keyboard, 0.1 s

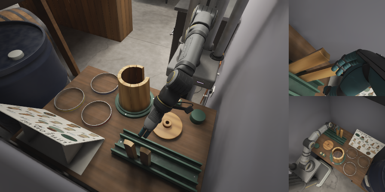R 22 524 261, -17 97 15, -63 0 -78, 32, tips 12 17 104, 20 61 105, 5 62 105. Base. Camera 1557, 1 78 63, 100 -2 0

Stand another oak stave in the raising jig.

> a1 f7 s10 q2 x1
